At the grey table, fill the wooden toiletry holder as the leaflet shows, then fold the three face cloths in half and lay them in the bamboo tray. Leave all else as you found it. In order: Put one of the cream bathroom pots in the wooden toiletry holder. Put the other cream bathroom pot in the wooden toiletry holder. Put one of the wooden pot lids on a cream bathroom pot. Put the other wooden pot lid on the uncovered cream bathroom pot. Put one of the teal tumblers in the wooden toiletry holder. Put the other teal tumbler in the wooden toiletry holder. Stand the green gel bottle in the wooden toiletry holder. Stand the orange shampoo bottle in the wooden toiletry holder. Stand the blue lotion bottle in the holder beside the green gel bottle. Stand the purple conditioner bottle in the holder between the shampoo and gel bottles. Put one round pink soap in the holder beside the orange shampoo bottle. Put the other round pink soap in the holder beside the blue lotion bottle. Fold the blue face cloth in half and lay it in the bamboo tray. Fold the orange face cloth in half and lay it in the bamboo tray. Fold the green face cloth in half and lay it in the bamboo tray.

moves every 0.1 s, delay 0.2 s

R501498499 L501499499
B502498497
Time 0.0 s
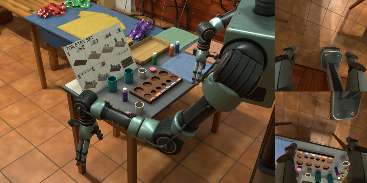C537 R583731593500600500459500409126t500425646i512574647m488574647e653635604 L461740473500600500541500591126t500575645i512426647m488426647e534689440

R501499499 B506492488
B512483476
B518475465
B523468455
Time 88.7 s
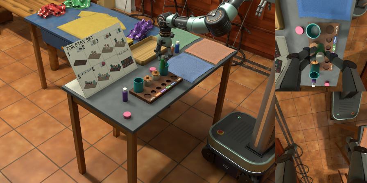C537 R723730789500600500426500432126t500425646i512574647m488574647e791636771 L542742643500600500574500433019t500519645i512482647m488483646e595658589

L504510477i500508497m500506498
L503517483
L502521491
L501522497
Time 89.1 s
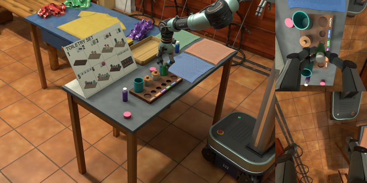C537 R723730789500600500426500432126t500425646i512574647m488574647e791636771 L544747633500600500574500433019t500519645i512482647m488482646e594650585

L501520500
L501517500
L501515500
L501513500
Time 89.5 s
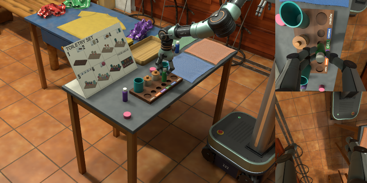C537 R723730789500600500426500432126t500425646i512574647m488574647e791636771 L544756632500600500574500433019t500519645i512482647m488482646e600662588

hold
L501501499
hold
hold
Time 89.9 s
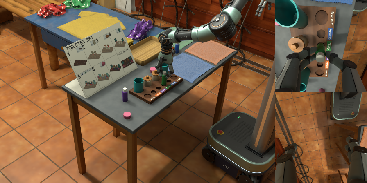C537 R723730789500600500426500432126t500425646i512574647m488574647e791636771 L544759632500600500574500433019t500519645i512482647m488482646e601666590

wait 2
L500500499
L500501499
L500502500
L501502500
L501501499
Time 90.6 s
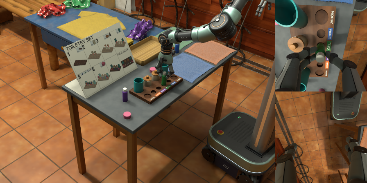C537 R723730789500600500426500432126t500425646i512574647m488574647e791636771 L544760632500600500574500433019t500519645i512482647m488482646e602667591

L501501499
L501501500
L500501500
L500502499
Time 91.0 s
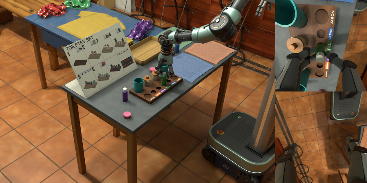C537 R723730789500600500426500432126t500425646i512574647m488574647e791636771 L544761632500600500574500433019t500519645i512482647m488482646e602668591

L501502499
L501502499
L501502499
L501502500
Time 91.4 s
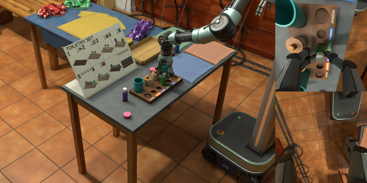C537 R723730789500600500426500432126t500425646i512574647m488574647e791636771 L544762632500600500574500433019t500519645i512482647m488482646e603669592

L500501500
L500501500
L501501499
L501501499
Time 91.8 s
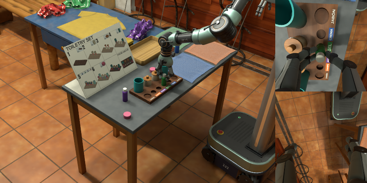C537 R723730789500600500426500432126t500425646i512574647m488574647e791636771 L543763632500600500574500433019t500519645i512482647m488482646e603670593

L501501499
hold
hold
Lt500495498i500504498m500503499
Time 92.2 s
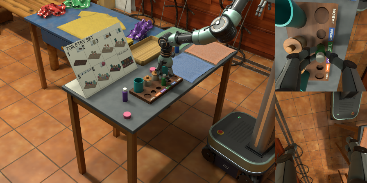C537 R723730789500600500426500432126t500425646i512574647m488574647e791636771 L544764632500600500574500433019t500519645i512482646m488482646e603670593

Lt500501500i500501500m500501500
Lt500502500i500499500m500499500
Lt500503500i500497500m500497500
Lt500503500i500496500m500496500
Lt500506500i500493500m500492500
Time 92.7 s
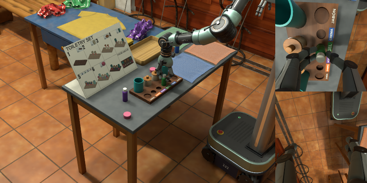C537 R723730789500600500426500432126t500425646i512574647m488574647e791636771 L544764632500600500574500433023t500521645i512481646m488481647e603670593

Lm500494500
hold
hold
hold
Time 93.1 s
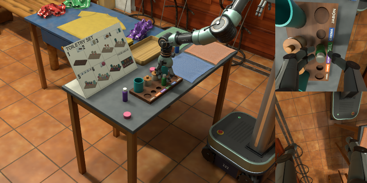C537 R723730789500600500426500432126t500425646i512574647m488574647e791636771 L544764632500600500574500433036t500527645i512474647m488474647e603670593

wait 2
L501493500t500502500i500498500m500498500
L501486499
L500481499
L500479499
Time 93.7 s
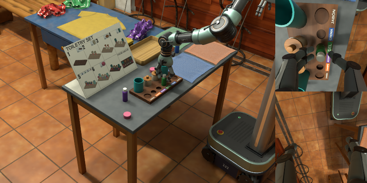C537 R723730789500600500426500432126t500425646i512574647m488574647e791636771 L544761632500600500574500433039t500528645i512473647m488473647e602668591

L500476500
L501476502
L503480511
L505485520
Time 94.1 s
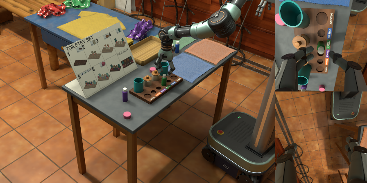C537 R723730789500600500426500432126t500425646i512574647m488574647e791636771 L543752633500600500574500433040t500529645i512472647m488472647e598658587

L507491527
L507497531
L507499534
L508499534
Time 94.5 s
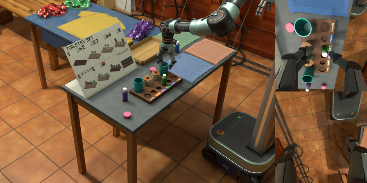C537 R723730789500600500426500432126t500425646i512574647m488574647e791636771 L546748644500600500574500433040t500529645i512472647m488472647e599663590

L508499536
L508499536
L508499537
L508500537
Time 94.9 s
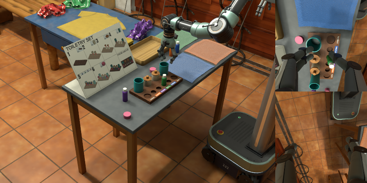C537 R723730789500600500426500432126t500425646i512574647m488574647e791636771 L549748659500600500574500433040t500529645i512472647m488472647e603677602

L509500538
L509499537
L508499538
L508499537
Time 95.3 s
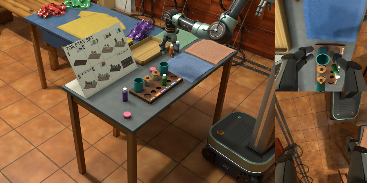C537 R723731789500600500426500432126t500425646i512574647m488574647e791636771 L552748676500600500574500433040t500529645i512472647m488472647e607688619

L508499537
L508500536
L508500535
L508499535
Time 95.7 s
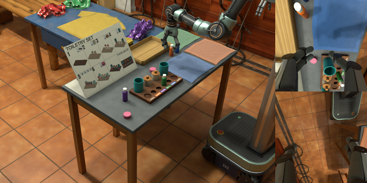C537 R723731789500600500426500432126t500425646i512574647m488574647e791636771 L556748693500600500574500433040t500529645i512472647m488472647e611692636

L507499533
L507499532
L507499530
L506500529
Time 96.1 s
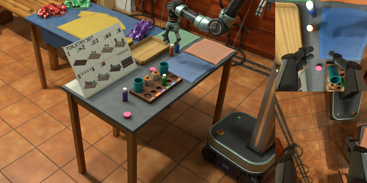C537 R723731789500600500426500432126t500425646i512574647m488574647e791636771 L559748708500600500574500433040t500529645i512472647m488472647e614693651

L505502526
L505504523
L504510515
L502516508
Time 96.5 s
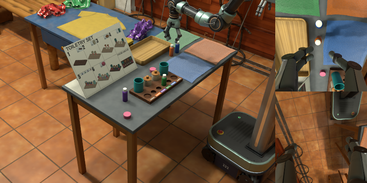C537 R723731789500600500426500432126t500425646i512574647m488574647e791636771 L561749720500600500574500433040t500529645i512472647m488472647e616691662

L500517502
L500514500
L500508499
hold
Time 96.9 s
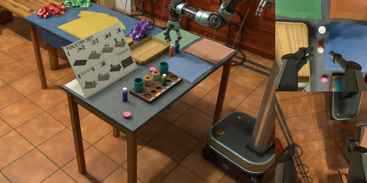C537 R723731789500600500426500432126t500425646i512574647m488574647e791636771 L562756722500600500574500433040t500529645i512472647m488472647e616690665

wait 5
L500500498
hold
L500499498
hold
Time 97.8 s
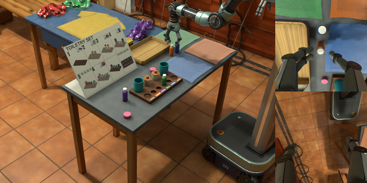C537 R723731789500600500426500432126t500425646i512574647m488574647e791636771 L561757722500600500574500433040t500529645i512472647m488472647e616690665

hold
L500509498
L500519498t500496499i500503499m500503499
L500520499t500498500i500502500m500502500
L500516499t500497500i500503500m500503500
L501510499t500501500i500499500m500499500
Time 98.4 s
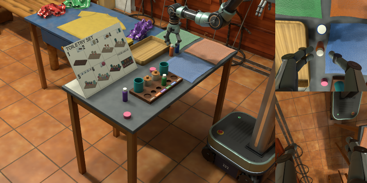C537 R723731789500600500426500432126t500425646i512574647m488574647e791636771 L561762722500600500574500433037t500528645i512473646m488473646e616690665

Lt500501500i500500501m500500501
Lt500501500m500499500
hold
Lt500497501i500505500m500505500
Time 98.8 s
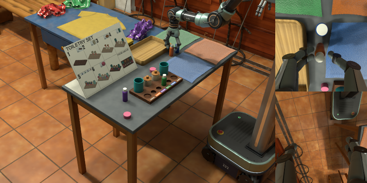C537 R723731789500600500426500432126t500425646i512574647m488574647e791636771 L562766722500600500574500433037t500527645i512474647m488474647e615690666

Lt500489500i500513499m500512500
Lt500488500m500512500
Lt500498499i500503499m500502499
Lt500496498i500504498m500502498
Lt500492497i500507498m500504498
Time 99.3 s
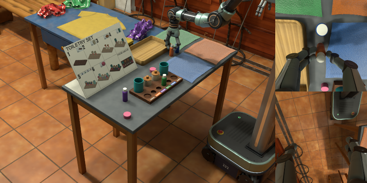C537 R723731789500600500426500432126t500425646i512574647m488574647e791636771 L562766722500600500574500433021t500520646i512482647m488482647e616690666

Lt500490497i500507498m500506499
Li500508498m500506499
Li500509497m500507498
Lt500493498i500508498m500506499
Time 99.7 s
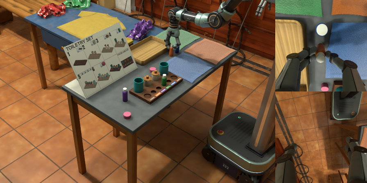C537 R723731789500600500426500432126t500425646i512574647m488574647e791636771 L562766722500600500574500433020t500519645i512482647m488482646e616690666

Lt500494498i500506498m500504499
L500498499
L500493499
L500487499
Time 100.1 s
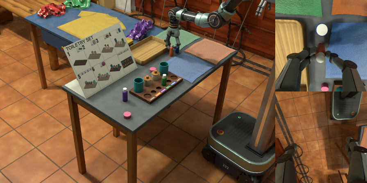C537 R723731789500600500426500432126t500425646i512574647m488574647e791636771 L562766722500600500574500433020t500519645i512482647m488483647e616690666

L500483498
L500480498
L500478498
L500477498
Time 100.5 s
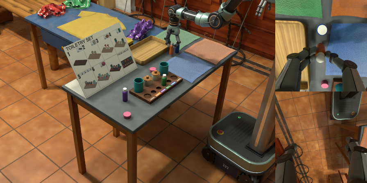C537 R723731789500600500426500432126t500425646i512574647m488574647e791636771 L562759722500600500574500433020t500519645i512482647m488483647e616690665

L499475497
L499474495
L497475490
L495476484
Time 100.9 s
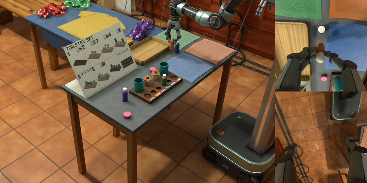C537 R723731789500600500426500432126t500425646i512574647m488574647e791636771 L561750721500600500574500433020t500519645i512482647m488482647e616691663

L493482477t500493498i500507498m500505498
L492489471t500492497i500508497
L491494467t500491497i500509497m500506498
L490498465t500492497i500507497m500505498
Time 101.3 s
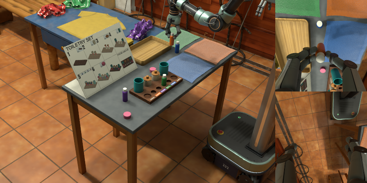C537 R723731789500600500426500432126t500425646i512574647m488574647e791636771 L559741714500600500574500433020t500519645i512482647m488483646e614692655

L489500464t500494498i500506498m500504499
L489500465
L489499463
L489499462
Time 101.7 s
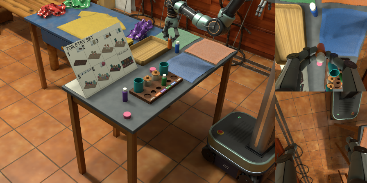C537 R723731789500600500426500432126t500425646i512574647m488574647e791636771 L555741699500600500574500433020t500519645i512482646m488483646e609692641

L489499461
L489499462
L489499461
L489500462
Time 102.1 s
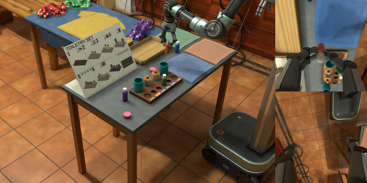C537 R723731789500600500426500432126t500425646i512574647m488574647e791636771 L549740681500600500574500433020t500519645i512482646m488483646e604687624

L489500462
L488499461
L489499461
L489499461
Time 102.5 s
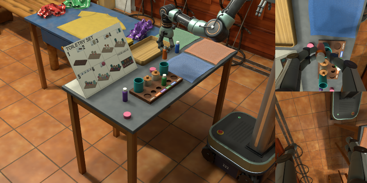C537 R723731789500600500426500432126t500425646i512574647m488574647e791636771 L545741667500600500574500433020t500519645i512482646m488483646e599678608

L489499463
L490499464
L490499464
L490499464
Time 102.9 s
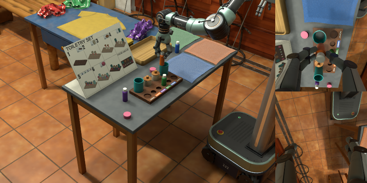C537 R723730789500600500426500432126t500425646i512574647m488574647e791636771 L540741650500600500574500433020t500519645i512482646m488483646e595665595

L490500464
L490501466
L490502468
L491504470
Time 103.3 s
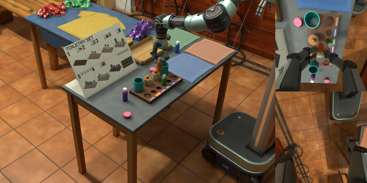C537 R723730789500600500426500432126t500425646i512574647m488574647e791636771 L535741635500600500574500433020t500519645i512482646m488483646e592652588

L491505471
L492506471
L492509474
L494513480
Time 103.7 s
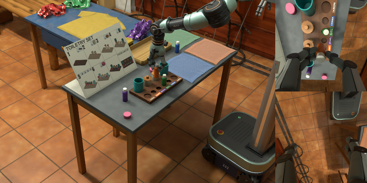C537 R723730789500600500426500432126t500425646i512574647m488574647e791636771 L531743622500600500574500433020t500519645i512482646m488483646e591647586

L497517488
L499520495
L501520499
L501519500
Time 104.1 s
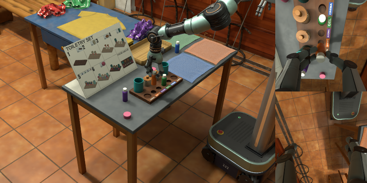C537 R723730789500600500426500432126t500425646i512574647m488574647e791636771 L528751615500600500574500433020t500519645i512482646m488483646e594656589

L501516500
L501513500
L501507500
hold
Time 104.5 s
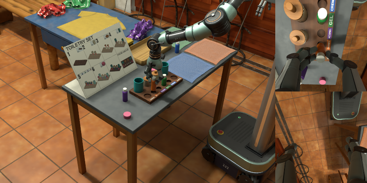C537 R723730789500600500426500432126t500425646i512574647m488574647e791636771 L528759615500600500574500433020t500519645i512482646m488483646e595664594

hold
L501499499
hold
hold
hold
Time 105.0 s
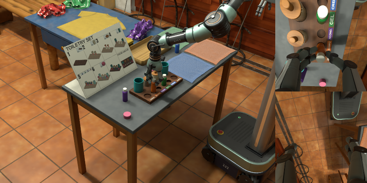C537 R723730789500600500426500432126t500425646i512574647m488574647e791636771 L528760615500600500574500433020t500519645i512482646m488483646e596664594

hold
hold
L501498500
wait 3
L501500500
L502501500
L502501500
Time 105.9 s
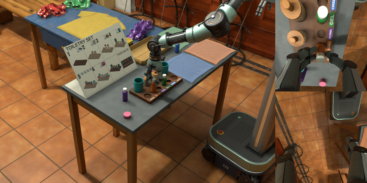C537 R723730789500600500426500432126t500425646i512574647m488574647e791636771 L528759615500600500574500433020t500519645i512482646m488483646e596664594

L501501499
L501501499
L501501499
L501501500
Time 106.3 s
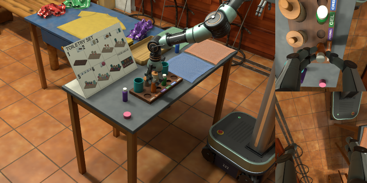C537 R723730789500600500426500432126t500425646i512574647m488574647e791636771 L529760615500600500574500433020t500519645i512482646m488483646e596665595

L500501500
L501501499
L501502499
L501502499
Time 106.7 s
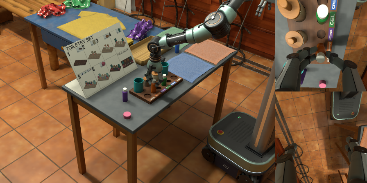C537 R723730789500600500426500432126t500425646i512574647m488574647e791636771 L528761615500600500574500433020t500519645i512482646m488483646e596666595

L501502500
L501502500
L501502500
L500501499
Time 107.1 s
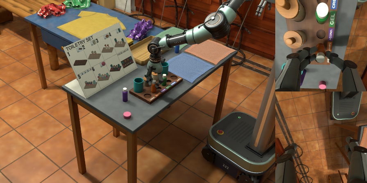C537 R723730789500600500426500432126t500425646i512574647m488574647e791636771 L529763615500600500574500433020t500519645i512482646m488483646e596667596

L500501499
L501501499
L501501499
hold
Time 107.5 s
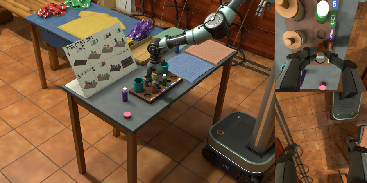C537 R723730789500600500426500432126t500425646i512574647m488574647e791636771 L528764615500600500574500433020t500519645i512482646m488483646e596668597

L501500500
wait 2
Lt500495499i500505499m500503499
Lt500498500i500502500m500501500
Lt500501500i500499500m500499500
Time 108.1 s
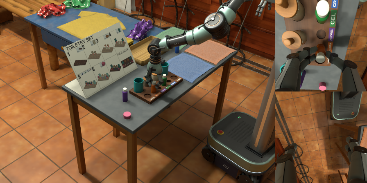C537 R723730789500600500426500432126t500425646i512574647m488574647e791636771 L528764615500600500574500433022t500521646i512481647m488482647e596668597

Lt500502500i500498500m500498500
Lt500503500i500497500m500496500
Lt500504500i500496500m500495500
Lt500504500i500495500m500494500
Lm500496500
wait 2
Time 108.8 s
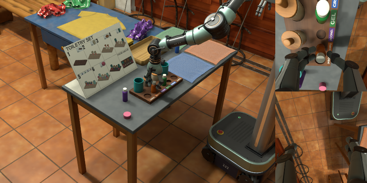C537 R723730789500600500426500432126t500425646i512574647m488574647e791636771 L528764615500600500574500433031t500525646i512477647m488476647e596668597

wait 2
L501495499t500502500i500498500m500498500
L501492499
L501488499t500502500
L501486499
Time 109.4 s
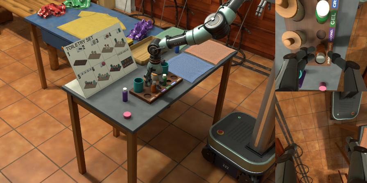C537 R723730789500600500426500432126t500425646i512574647m488574647e791636771 L528763615500600500574500433035t500527646i512475647m488474647e596667596

L501484499
L500482500
L501479500
L502478502
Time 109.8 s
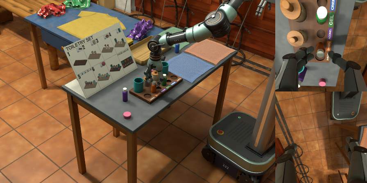C537 R723730789500600500426500432126t500425646i512574647m488574647e791636771 L529757615500600500574500433037t500528646i512474647m488473647e595661592

L504481508
L507485515
L509491521
L510496526
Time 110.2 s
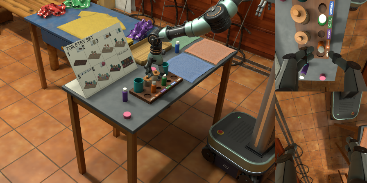C537 R723730789500600500426500432126t500425646i512574647m488574647e791636771 L529749618500600500574500433037t500528646i512474647m488473647e593653588

L511499529
L512499530
L513499530
L513500531
